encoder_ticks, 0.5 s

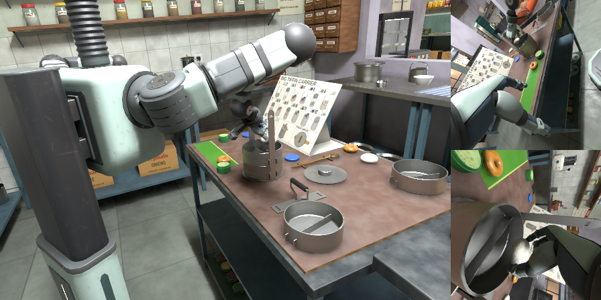R joints 112 35 55 121 50 45 -69, 526 -163 915, 41 -45 -79, 74 68 0, 35, tips 13 7 105, 13 72 105, 6 38 53, -8 36 46. L joints 135 73 44 105 51 -33 -116, 439 309 966, -1 -2 -100, -38 93 -1, 81, tips 13 11 103, 20 -86 105, 5 -90 105, -8 -34 55. Torso joints 721. Base. Camera -303 -647 1268, 72 59 -37, 60 -79 -9
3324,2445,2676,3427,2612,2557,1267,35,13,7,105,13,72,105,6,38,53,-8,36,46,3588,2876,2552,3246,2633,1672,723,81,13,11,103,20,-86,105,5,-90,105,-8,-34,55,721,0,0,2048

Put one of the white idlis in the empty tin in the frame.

3321,2453,2671,3418,2592,2556,1242,20,14,22,104,14,57,104,6,38,53,-8,36,46,3588,2876,2552,3247,2633,1673,723,81,13,11,103,20,-89,104,5,-90,105,-8,-34,55,721,0,0,2048
